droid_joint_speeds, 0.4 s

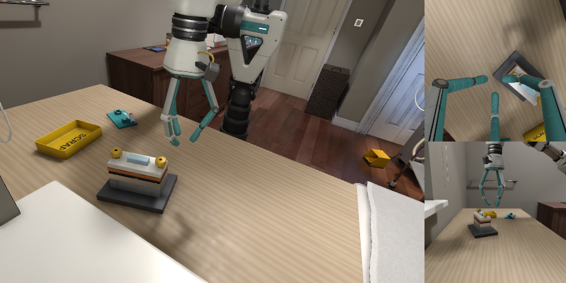R joints 128 7 -124 77 128 -73 121, 675 1 948, -1 0 -100, 40 -92 0, 32, tips 0 -22 200, 19 11 200, -19 11 200. Torso joints 256. Base. Camera 1042 172 1214, -80 -22 -55, -35 93 14

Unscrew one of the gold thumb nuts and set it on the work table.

[-0.08, -0.05, -0.11, -0.27, 0.07, -0.02, 1.08, 0.82, 0.000, 0.000, 0.000, 0.000, 0.000, 0.000, 0.000, 0.000, 0.000, 0.000, 0.000, 0.000, 0.000]
